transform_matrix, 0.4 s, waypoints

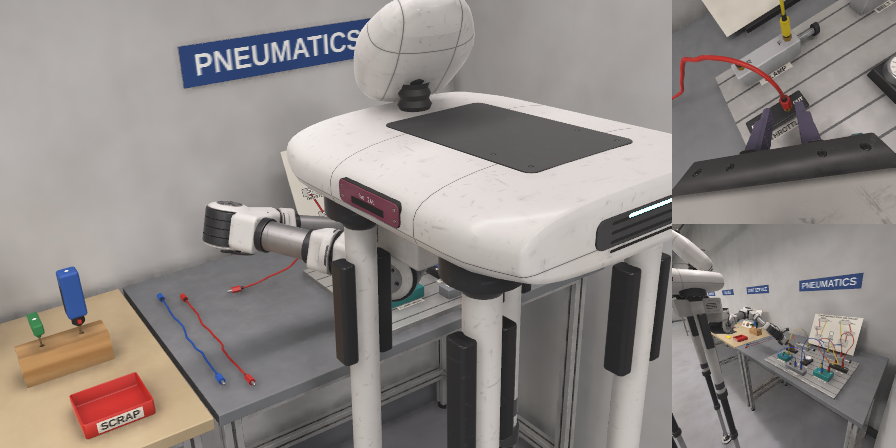R 676 -219 77, 65 -27 -71, -38 -93 0, 31. Base. Camera -717 677 892, 79 -47 -39, -53 -85 -6
matrix: 0.661 -0.376 0.650 0.676 -0.265 -0.927 -0.266 -0.219 0.702 0.004 -0.712 0.077; gripper: 0.031
base: 0.000 0.000 0.000

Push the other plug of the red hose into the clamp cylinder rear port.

matrix: 0.791 -0.014 0.612 0.651 -0.010 -1.000 -0.010 -0.181 0.612 0.001 -0.791 0.094
